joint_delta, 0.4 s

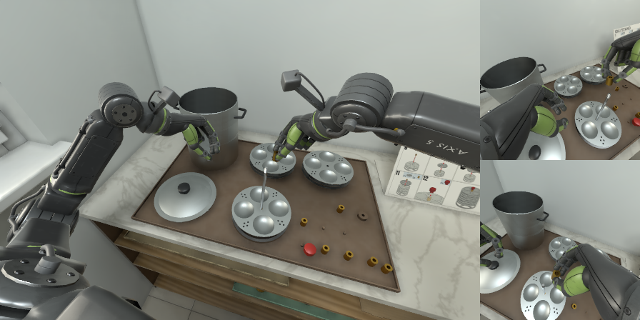R joints 101 19 -88 99 -103 63 -96, 476 94 1119, -19 40 -90, 98 19 -12, 9, tips 14 35 124, 24 61 125, 6 58 125, -10 42 56, -22 42 51. L joints 25 55 4 125 74 -87 46, 430 259 1100, 1 -50 -87, -100 -1 -1, 12, tips 15 -33 124, 24 -60 125, 6 -60 125, -10 -40 66, -22 -39 59. Torso joints 463. Base. Camera 100 35 1438, 67 29 -68, 40 -92 0

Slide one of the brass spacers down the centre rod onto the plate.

R508483502484495473382491t501510497i499493498m501497499r500500500l500500500 L501500500500500500500501t500500500i500500500m500500500r500500499l500500500 B500500500
